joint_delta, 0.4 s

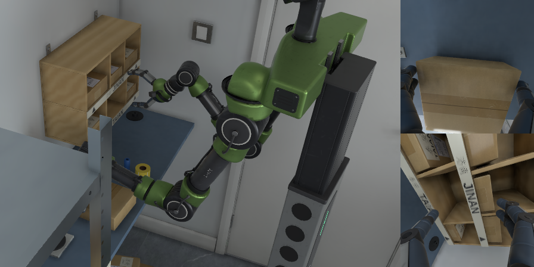R joints -15 12 125 2 -99 13, 642 -82 329, 96 14 -22, 24 -14 96, 107, tips 0 -63 145, 12 61 147, -12 61 147. L joints 7 16 88 38 -98 95, 582 226 49, 6 5 -100, 12 -99 -5, 126, tips 0 93 134, 12 -91 136, -12 -92 135. Torso joints 640. Base. Camera -300 1294 1320, 35 -74 -57, -86 -49 11

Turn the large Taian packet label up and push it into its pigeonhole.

R500500499500500500501t500500500i500501500m500501500 L500501499500500500500t500463514i500530512m500529512 B500500500
